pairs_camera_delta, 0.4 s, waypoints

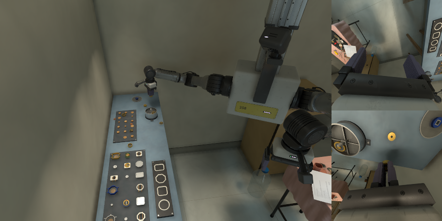R -112 -129 1501, 1 80 60, -53 -51 68, 9. L 366 183 629, 1 80 60, -93 -21 30, 94. Camera 914, -1 -80 -60

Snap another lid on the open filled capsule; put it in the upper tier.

R: position x=-9 y=+63 z=-81 rotation rx=-0.4 ry=-11.4 rz=-8.9 grip=-2 | L: position x=+0 y=+0 z=+0 rotation rx=+0.0 ry=-0.1 rz=+0.0
